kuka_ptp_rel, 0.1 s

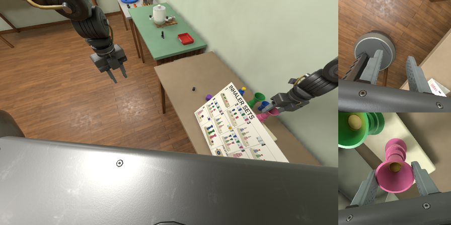R joints 109 66 -124 105 -72 2 -53, 440 -490 1035, 1 0 -100, 1 -100 0, 55. L joints 122 36 -117 118 -72 19 34, 468 265 1170, 1 0 -100, 71 -71 1, 40. Torso joints 863. Camera 111 10 1541, 47 4 -88, 9 -100 0

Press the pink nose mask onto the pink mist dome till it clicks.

R: PTP_REL {A1 1.00, A2 0.21, A3 0.42, A4 0.86, A5 -1.19, A6 0.27, A7 0.61}
R: GRIP(45.9)
L: PTP_REL {A1 0.12, A2 0.33, A3 0.01, A4 0.37, A5 0.00, A6 -0.08, A7 0.06}
